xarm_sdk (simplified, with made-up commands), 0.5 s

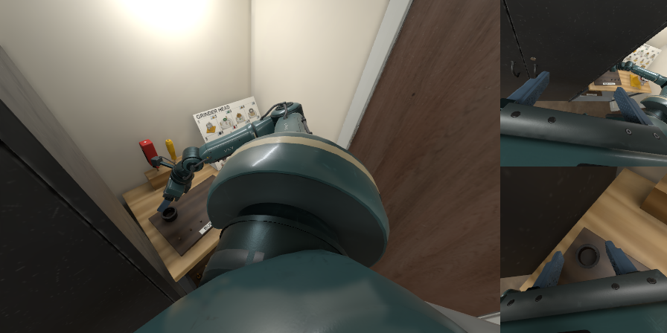R 459 -360 114, 57 27 -78, 43 -90 0, 71. L 295 182 587, 54 -59 -60, -60 -77 21, 110. Base. Head -73 39. Camera 55 -82 576, 23 -74 -63, -95 -30 0
right.set_servo_cartesian([459.2, -359.6, 113.8, -179.8, -39.1, 25.4])
right.set_gripper_position(548)
left.set_servo_cartesian([295.1, 182.3, 587.1, 161.1, -50.5, -23.3])
left.set_gripper_position(850)
base.move(0.0, 0.0, 0.0)
head.move(-72.5, 39.0)

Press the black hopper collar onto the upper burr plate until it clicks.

right.set_servo_cartesian([461.6, -354.8, 78.5, -180.1, -40.9, 21.6])
left.set_servo_cartesian([295.0, 182.3, 587.1, 161.0, -50.5, -23.3])
